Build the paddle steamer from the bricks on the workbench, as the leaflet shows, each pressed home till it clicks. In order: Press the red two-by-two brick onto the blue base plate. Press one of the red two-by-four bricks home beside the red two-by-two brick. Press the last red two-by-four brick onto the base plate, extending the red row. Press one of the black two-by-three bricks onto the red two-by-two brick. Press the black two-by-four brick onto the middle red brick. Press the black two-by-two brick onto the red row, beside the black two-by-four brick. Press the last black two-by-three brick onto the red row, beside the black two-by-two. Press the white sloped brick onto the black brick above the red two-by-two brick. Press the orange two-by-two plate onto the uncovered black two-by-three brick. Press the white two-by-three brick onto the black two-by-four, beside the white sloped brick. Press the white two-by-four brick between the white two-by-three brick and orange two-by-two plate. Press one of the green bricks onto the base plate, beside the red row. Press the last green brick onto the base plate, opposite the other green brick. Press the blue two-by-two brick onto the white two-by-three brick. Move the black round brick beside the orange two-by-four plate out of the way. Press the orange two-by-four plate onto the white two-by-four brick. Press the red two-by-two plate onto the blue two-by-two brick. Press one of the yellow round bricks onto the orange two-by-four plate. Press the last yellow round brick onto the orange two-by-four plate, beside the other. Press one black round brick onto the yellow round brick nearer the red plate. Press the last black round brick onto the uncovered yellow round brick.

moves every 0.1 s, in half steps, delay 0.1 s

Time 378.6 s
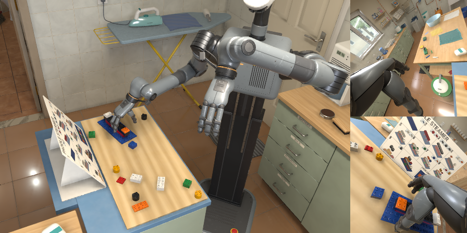C538 R452775580502600505415505447096t517489622i529605623m506598625r487540567e543724643 L538663456500600500534500594096t517513622i529394623m506393625r482393621e633638483

hold
R504500491500496500500t500509502i499493502m500497500
R507500478500492500500t500515502i499488502m500491500
R512500454498486500500t500517502i499488501m500489500
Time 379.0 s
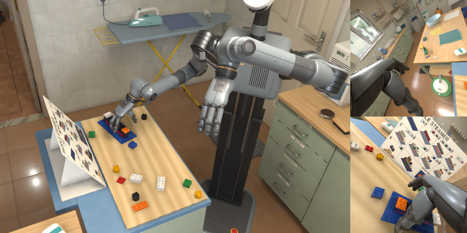C538 R452775579502600505416505446096t517489622i529605624m506606625r487540567e543724643 L538663456500600500534500594096t517513622i529394623m506393625r482393621e633638483

R518500434498482500500t500512500i499489500m500489500
R525498419498476500500t500510499i499491499m500489499
R529498408498472500500t500505500i499490500m500489500
R529500401498470500500t500505500i500496500m500489500
